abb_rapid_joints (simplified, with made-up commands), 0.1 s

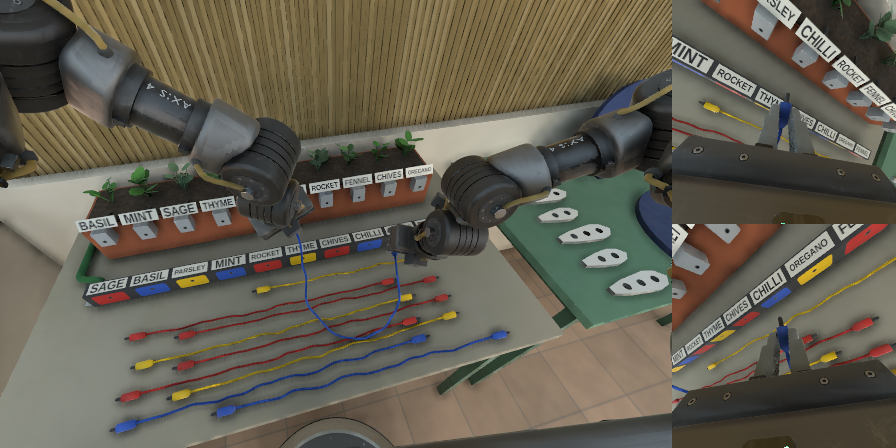R joints 100 34 -119 131 -55 -39 10, 495 -181 137, 50 19 -84, -12 -95 -28, 13. L joints 115 1 -125 114 -59 -21 48, 549 54 194, 54 -3 -84, 39 -88 28, 14. Torso joints 755. Base. Camera 129 -9 648, 66 -6 -75, -10 -100 0
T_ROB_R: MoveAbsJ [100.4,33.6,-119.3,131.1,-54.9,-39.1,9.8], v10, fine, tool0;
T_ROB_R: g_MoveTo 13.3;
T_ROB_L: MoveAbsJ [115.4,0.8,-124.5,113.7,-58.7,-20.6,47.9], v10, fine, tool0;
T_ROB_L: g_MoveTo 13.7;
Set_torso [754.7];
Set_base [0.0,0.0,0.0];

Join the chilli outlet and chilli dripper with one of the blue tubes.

T_ROB_R: MoveAbsJ [90.1,40.3,-116.7,122.7,-38.6,-36.1,-20.7], v500, fine, tool0;
T_ROB_R: g_MoveTo 0.0;
T_ROB_L: MoveAbsJ [108.5,6.9,-126.7,108.6,-46.9,-26.1,26.2], v300, fine, tool0;
T_ROB_L: g_MoveTo 0.0;
Set_base [-0.1,0.0,0.0];
